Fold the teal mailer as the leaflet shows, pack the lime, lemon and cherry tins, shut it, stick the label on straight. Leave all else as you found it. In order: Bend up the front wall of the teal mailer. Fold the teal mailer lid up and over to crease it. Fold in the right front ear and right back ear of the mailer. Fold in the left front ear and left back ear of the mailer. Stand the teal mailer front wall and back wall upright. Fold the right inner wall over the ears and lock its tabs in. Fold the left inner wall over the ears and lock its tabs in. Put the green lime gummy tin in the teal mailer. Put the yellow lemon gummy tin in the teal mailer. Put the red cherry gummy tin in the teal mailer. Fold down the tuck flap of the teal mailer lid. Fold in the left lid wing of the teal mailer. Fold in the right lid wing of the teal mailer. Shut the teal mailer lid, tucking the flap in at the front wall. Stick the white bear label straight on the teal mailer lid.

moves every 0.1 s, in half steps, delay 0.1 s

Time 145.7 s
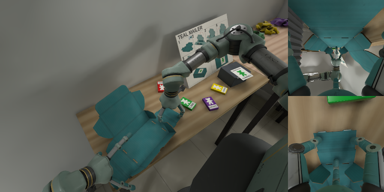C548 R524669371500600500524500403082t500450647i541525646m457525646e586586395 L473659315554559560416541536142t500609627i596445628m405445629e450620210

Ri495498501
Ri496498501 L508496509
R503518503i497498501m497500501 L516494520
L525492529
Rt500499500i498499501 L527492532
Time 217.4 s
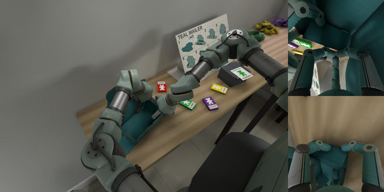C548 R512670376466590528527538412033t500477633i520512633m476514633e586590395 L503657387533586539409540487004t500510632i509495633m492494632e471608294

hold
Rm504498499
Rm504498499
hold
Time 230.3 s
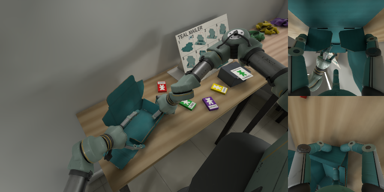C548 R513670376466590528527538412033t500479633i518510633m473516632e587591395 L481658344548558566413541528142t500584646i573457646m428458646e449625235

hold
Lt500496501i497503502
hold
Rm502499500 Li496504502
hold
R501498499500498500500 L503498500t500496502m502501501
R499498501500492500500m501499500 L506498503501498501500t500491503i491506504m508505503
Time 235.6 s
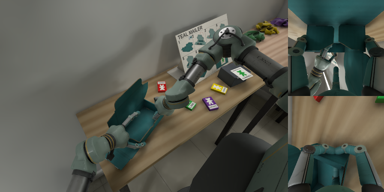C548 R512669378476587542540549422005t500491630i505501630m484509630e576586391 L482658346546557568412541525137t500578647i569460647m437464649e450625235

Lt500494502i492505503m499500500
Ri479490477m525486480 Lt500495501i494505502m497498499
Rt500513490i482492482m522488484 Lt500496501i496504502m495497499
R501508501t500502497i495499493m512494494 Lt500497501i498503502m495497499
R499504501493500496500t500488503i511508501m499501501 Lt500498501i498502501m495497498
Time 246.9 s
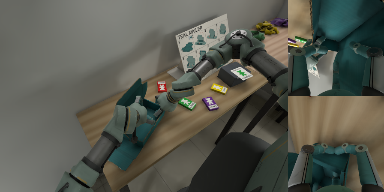C548 R512670378464590525536538415006t500489630i507500628m487508631e590592396 L492650362518574565413543475055t500544645i526485633m471483635e451616261

L526512566t500488491i489506500m509505499e532502566
Rt500504498i495502499m514490487 L524508560t500491495i490506500m511506500
L522508553t500493498i495503500m510506500
L523506547t500495500i495503500m505503500
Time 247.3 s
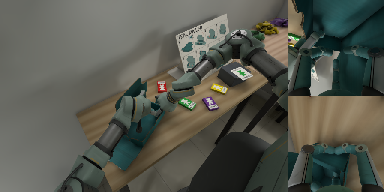C548 R513670378464590525536538415006t500489630i507500628m487508631e590591396 L496652372518574565413543475030t500530633i515491633m481489633e456616271

L521506543t500496500m505503500
L521504540t500493500
L522504537t500487500
L519502526t500497499i497502498m503502498
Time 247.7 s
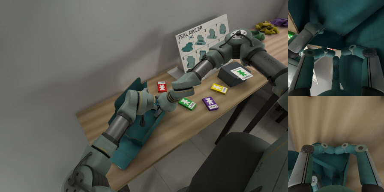C548 R513670378464590525536538415006t500489631i507500628m487508631e590591396 L500654380518574565413543475014t500522633i509495633m490494633e461617278

Lt500497497i494503495m507504495
L506498503t500496496i492505493m509505493
Lt500496501i502499501m498499501
Rt500503498i496502499m513490487 Lt500497502
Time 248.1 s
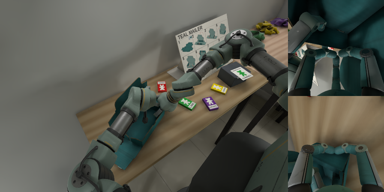C548 R513670378464590525536538415006t500489631i507500628m487508631e590591396 L502654384518574565413543475002t500514630i506498630m494497630e463617282

Lt500502502i502497502m498498502
Lt500499499i497501498m503501498
Lt500498501i501499501m500499501
Lt500498499i498501499m502501499
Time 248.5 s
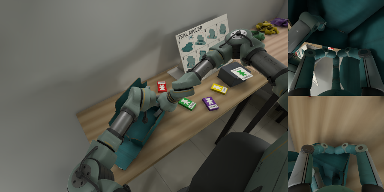C548 R513670378464590525536538415006t500489631i507500628m487508631e590591396 L502654384518574565413543475003t500512632i507496631m493496631e463617282

Lt500496498i495502497m505503497
Lt500500501i501499501m499499501
L499496496
hold
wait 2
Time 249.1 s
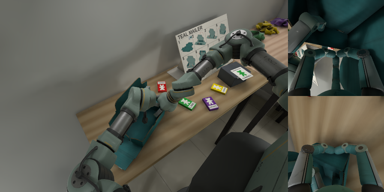C548 R513670378464590525536538415006t500489631i507500628m487508631e590591396 L502654384518574565413543475004t500511633i508495632m492495633e463617281

hold
L503500503500498500500
L507502507
L508508509
L507512504
L503516500
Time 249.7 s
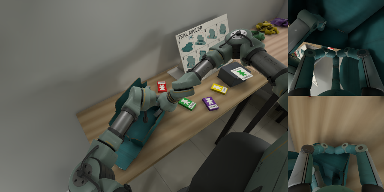C548 R513670378464590525536538415006t500489631i507500628m487508631e590591396 L502655385517574565413543474004t500511633i508495632m492495633e464618282

L501516499
L500516497
Rt500504498i494502498m515489484 L500520497
Rt500506497i493501497m516488482 L500522497t500501501i502501500
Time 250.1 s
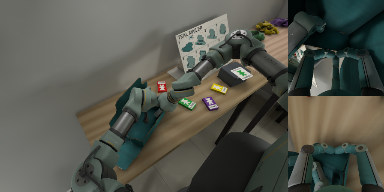C548 R513670378464590525536538415006t500489631i507500628m487508631e590592396 L502657386517574565413543474004t500510632i508494632m492495633e464619283

Rt500507497i491500496m518487481 L503524497i503502501
Ri492500496 Lt500503503i503503501
Rt500505497i493500496m517488481 Lt500504504
Rt500504497i494501496m516488482 L501518499t500505505i504504501
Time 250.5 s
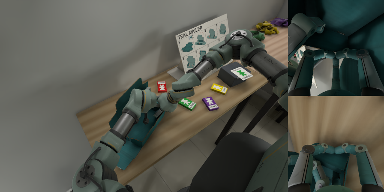C548 R513671378465590525536538415006t500489632i507501629m487508631e590592396 L502658385517574566414543474003t500507630i507493632m491495633e465620282

Rt500503498i495501498m515489485
Ri496502498m514490485 Lt500506506i505505502
Rt500502499i496502499m514490487
Ri497502499m513490487 Lt500507507i505506502
Lt500508507
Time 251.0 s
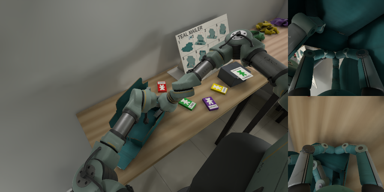C548 R513670378464590525536538415006t500489632i507501630m487508631e590592396 L502658385517574565414543474003t500507630i507493633m491495633e465620282

Rt500501499m512491488 Lt500508508i506507501
R500496500i497502499 L500522497t500509508
R500500500m512491489 L500526497
R501502499 L500528497t500510509i507507501
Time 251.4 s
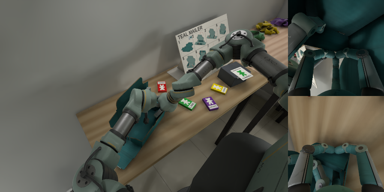C548 R513670378464590525536538415007t500489632i507501630m487508631e590592396 L502658386517574566414543474003t500508630i507493633m491495633e465620283

R501504499 L500532497t500511509i507508500
R501506499t500502499m512491488 L500534497
Ri496502499m513490487 L500536497t500512510
Rt500501499i499504501m510492491 Li508509501
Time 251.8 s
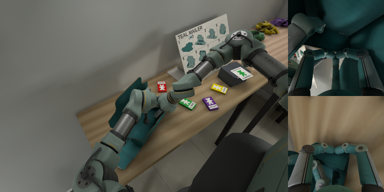C548 R513671378464590526535539415007t500488632i507500629m487508631e590592396 L502658385517573566414543474003t500508630i507493632m491495633e465620282

R500504500t500502499i498503501m511492490 Lt500513511
Lt500514511
Rt500504498i497502499m512492488 Li509510501
Rt500505497i495501498m514491487 Lt500515512
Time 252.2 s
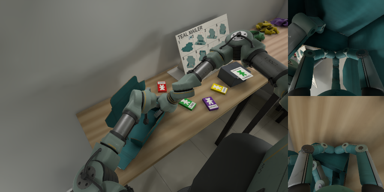C548 R513671378464590525535538415007t500488632i508501630m487507631e590593396 L502658385517573566414543474003t500508630i507493632m491495633e465620282

R500502500t500506497i493500497m515490486 Li510510501
Rt500507496i492499496m516489485 Lt500516512i510511501
hold
Ri493500496m516490485 L501536499t500517512i510511501
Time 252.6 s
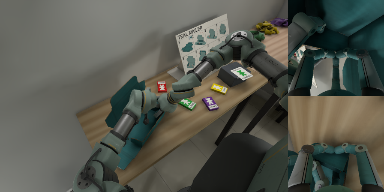C548 R513671378464590525535538415007t500488632i507500629m486507631e590593396 L502658385517573566414543474003t500508631i507494632m491495633e465620282

R500504500 L501538499
R500506500 L501542499t500517513i511511502
R500510500i494501497 L500546500
R500512500 L500548500t500518513
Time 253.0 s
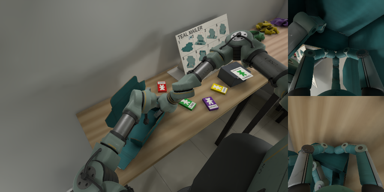C548 R513671378464590526535539415007t500488632i507500629m486507630e590593396 L502658385517573566414543474003t500509631i507495632m491495633e465620282

R500514500 L500550500t500518512
R500516500e497504500 L500552500i512511501
Ri493501496m517490484e497504500
hold
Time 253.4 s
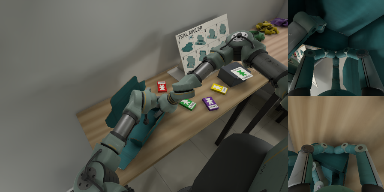C548 R513671378463589526535539415007t500488631i507499629m486507630e590593396 L502658385517573566414544475003t500509631i507494632m491495633e465621282

Rt500509496i492500496m518490484 Lt500518512
Rt500509495i491500495m519489483 Li513512502
Rt500510495i490499495
Lt500519513
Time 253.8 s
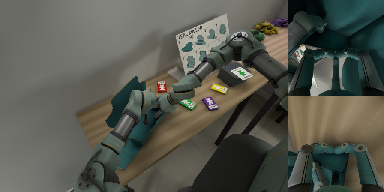C548 R513672378463589526535539415007t500488631i507499629m486506630e590593396 L502658385517573566414544474003t500509631i507495632m491495633e465621282

Lt500513508i508508501m501501499
Ri487498489 Lt500503502i500504498m503502497
L500548500t500499500i496504497m506504496
R499506501 L501534501t500498499i495506496m507504494
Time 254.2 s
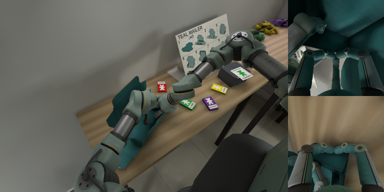C548 R513672378463589526535539415007t500488631i507499629m486506629e590593396 L503659385518573566414544474002t500508629i503492629m492496632e465621282

R500498500t500511492i488498490m518492490 L500514503t500498500i499510498m509503494
R500492500 L501500501t500499501i501510499m508503495
R499488499 L500490500t500501502i504508501m505501498
R499488499 L500488500
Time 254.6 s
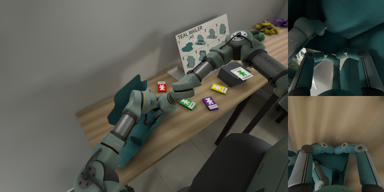C548 R513672378464590525535538414007t500488631i507499629m486507630e590593396 L502659385518574565414544474002t500508629i501490629m492498631e465621282

Ri489498490m517492489 Li502507500
Rt500509493i490498491m516492489 Lt500499500i500506499m505500497
Rt500507494i491499492m514492489 Lt500498500i498505498m506501496
Ri492499493m513493490 Lt500499500i499504499m505500497
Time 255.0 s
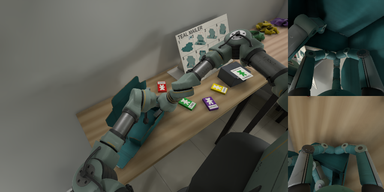C548 R513671378464590525535538414006t500489631i507500629m486508632e590592396 L502658386517574565414543474000t500509630i504494630m492498631e465620282

R500494497t500506495i493499494m513493491
Rt500504497i495500496m510494494 L500500497t500500501i501503500m503499498
R501492499t500501499i498500499m504498498 L499490496m502499499
R501488499t500499500i501500500m499500500 L497480494t500501502i502502501e494484500
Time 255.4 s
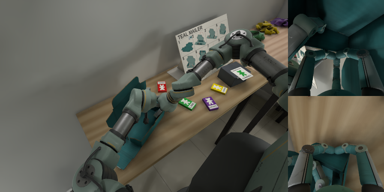C548 R513671378464590525536538415006t500489631i507500629m486508632e590592396 L502658385517574565414543474000t500508630i504495630m492498631e465620282

Rt500498500i502501500m498501500 L492474486
Rt500496500i503502500m497501500 L485474476t500501501
Rt500496500i504503500m497502500 L476476460t500501501i503499502m499498501
R500496497t500491501i510508502m493504500 L469480444
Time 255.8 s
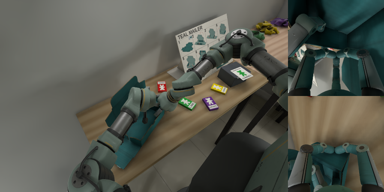C548 R513669378464590525536538415012t500486631i509502629m483510632e591591396 L501655384517574565413543474001t500510632i507496631m492496632e463618281

R499496499499500499500i509508503m495503500 L475484450
Rt500495501m499501500
Ri504504502
Ri502502501
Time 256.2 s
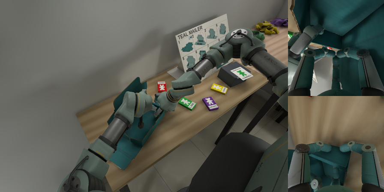C548 R512669378465590525536537414028t500478632i518510632m479512632e591591396 L497653377517574565413543474004t500510632i509495633m491495633e458617275

hold
L501498499
R502498496501500501500 L501498501
R500496497500500497500 L500498492
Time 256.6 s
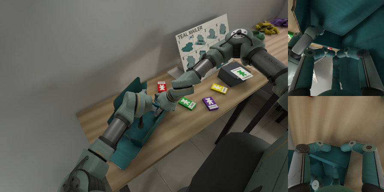C548 R512669379465590524536537414029t500478632i519511632m480512632e591591396 L497653377517574565413543474004t500510632i509495633m491495633e458617275

R494482503493496490500 L491490456
R486466511485492481500 L481480413
R478452515478490477500 L478466372
R478448512471488475500 L479460352496496498500
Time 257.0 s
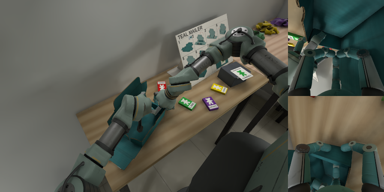C548 R512667380469593520540532414029t500478632i520511632m480512632e590589396 L496651370517574565413543474005t500510632i509495633m491495633e456617271

R481448507464490479500 L470466352480484494500e453460401
R484450501457492486500 L459476363464470488500e463446422
R487452498452492490500 L449486373450458484500e471436443
R486458494453494494500 L443492378444452481500e476438448
